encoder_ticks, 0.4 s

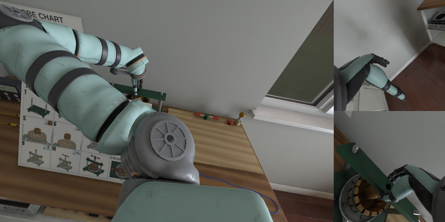R joints 116 38 112 118 -60 -52 -42, 218 -655 983, -2 1 -100, 1 -100 -1, 37, tips 13 14 105, 18 64 106, 4 64 106. L joints -15 92 49 125 115 -93 62, 396 397 1072, 0 0 -100, -100 0 0, 81, tips 13 10 103, 18 -89 104, 3 -89 105. Torso joints 210. Base. Head -85 38. Camera 86 -86 1344, -3 -79 -62, -98 -9 17
3370,2485,3321,3394,1370,1457,1568,37,13,14,105,18,64,106,4,64,106,1876,3092,2606,3472,3352,991,2749,81,13,10,103,18,-89,104,3,-89,105,210,0,0,2048,1081,2480

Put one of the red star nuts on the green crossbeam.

3370,2485,3321,3394,1370,1457,1568,49,12,8,105,18,70,106,4,70,106,1876,3092,2606,3472,3353,991,2749,81,13,10,103,18,-89,104,3,-89,105,210,0,0,2048,1082,2480
